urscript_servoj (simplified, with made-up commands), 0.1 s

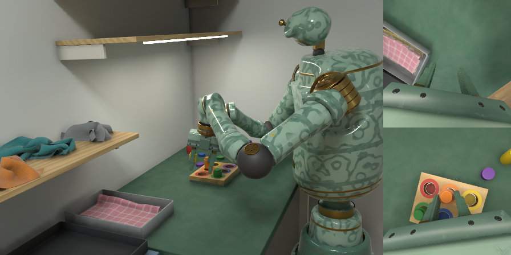R joints 32 25 -36 121 70 -129 85, 471 -155 76, 41 5 -91, 12 -99 -1, 33. L joints 65 36 -57 117 110 -136 26, 470 164 151, 21 0 -98, -98 0 -21, 51. Torso joints 311. Base. Camera 331 1336 579, 13 -96 -24, -99 -12 -5
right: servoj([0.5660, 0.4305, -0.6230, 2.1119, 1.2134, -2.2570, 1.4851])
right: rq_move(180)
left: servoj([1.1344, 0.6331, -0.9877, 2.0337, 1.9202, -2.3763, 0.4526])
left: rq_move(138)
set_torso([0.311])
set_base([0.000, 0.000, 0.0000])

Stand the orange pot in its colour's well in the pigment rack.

right: servoj([0.5638, 0.4311, -0.6239, 2.1088, 1.2055, -2.2474, 1.4777])
right: rq_move(193)
